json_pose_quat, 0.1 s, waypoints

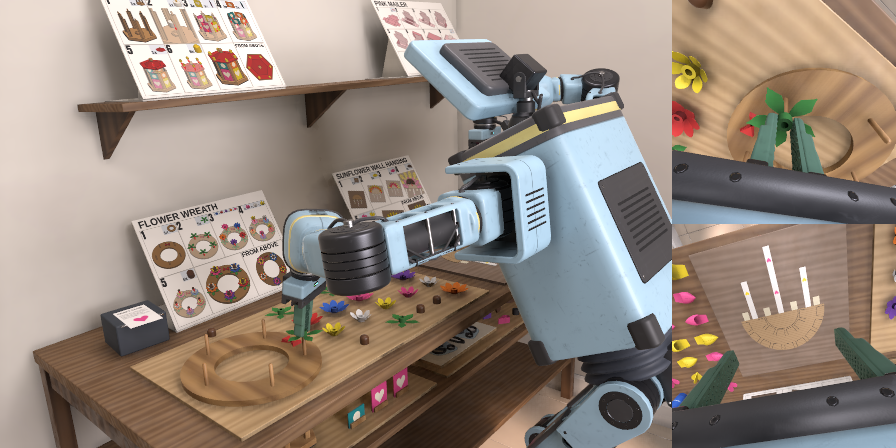R 424 -370 285, 0 0 -100, 0 100 0, 110. L 382 443 84, 15 5 -99, -34 94 0, 17. Base. Camera -467 1177 600, 68 -69 -26, -72 -69 -6
{"right": {"position": [0.424, -0.370, 0.285], "rotation": [0.001, 0.000, 1.000, 0.000], "gripper": 0.110}, "left": {"position": [0.382, 0.443, 0.084], "rotation": [0.076, -0.170, 0.982, 0.012], "gripper": 0.017}, "base": [0.000, 0.000, 0.000]}

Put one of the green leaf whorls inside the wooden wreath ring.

{"right": {"position": [0.424, -0.369, 0.285]}, "left": {"position": [0.382, 0.443, 0.056], "gripper": 0.007}, "base": [0.000, -0.001, 0.000]}
